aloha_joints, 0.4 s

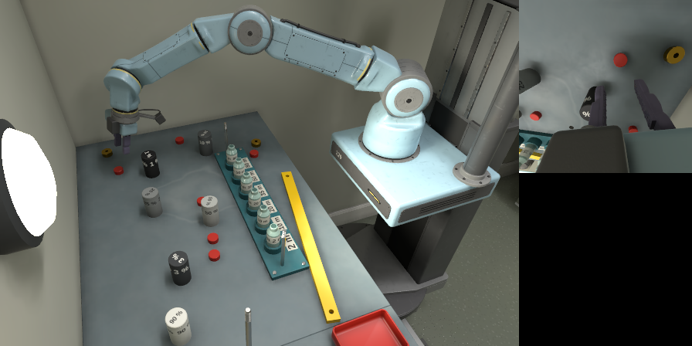R joints 25 65 13 53 -20 61 -56, 750 -219 91, 22 8 -97, 36 -93 0, 38. Torso joints 502. Camera 710 698 736, -27 -71 -65, -94 35 0
[0.440, 1.136, 0.233, 0.927, -0.356, 1.058, -0.969, 0.52, 0.502]

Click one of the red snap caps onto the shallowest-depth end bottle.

[0.427, 1.296, 0.244, 0.711, -0.366, 1.109, -1.039, 0.52, 0.502]
